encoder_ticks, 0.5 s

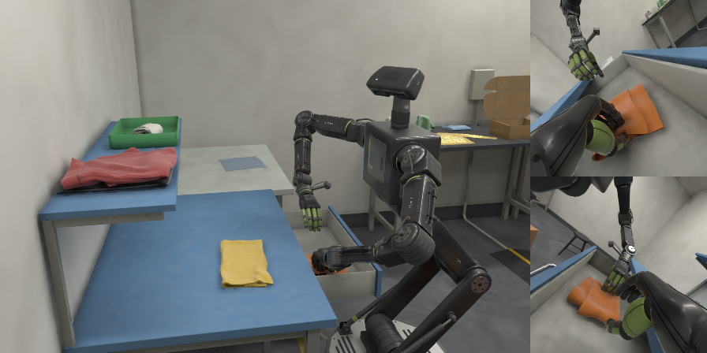R joints 98 51 -143 121 24 17 35, 298 -82 811, 0 41 -91, 1 91 41, 45, tips 15 17 124, 21 77 125, 4 77 125, -12 77 121, -28 79 110. L joints 46 57 -91 109 120 -25 -83, 298 91 716, 0 -35 -94, 0 94 -35, 17, tips 15 -31 124, 21 -64 125, 4 -64 125, -13 -62 121, -28 -64 109. Torso joints 379. Base. Camera 726 1529 1574, -13 -94 -31, -99 15 -1
3159,2633,417,3429,2316,2237,2444,45,15,17,124,21,77,125,4,77,125,-12,77,121,-28,79,110,2570,2698,1010,3290,3419,1758,1101,17,15,-31,124,21,-64,125,4,-64,125,-13,-62,121,-28,-64,109,379,0,0,2048

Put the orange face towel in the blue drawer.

3158,2633,418,3429,2316,2237,2443,45,15,18,124,21,76,125,4,77,125,-12,78,122,-28,78,110,2551,2696,1027,3282,3486,1756,1035,34,15,-21,124,21,-72,126,4,-72,125,-13,-73,122,-27,-75,109,379,0,0,2048
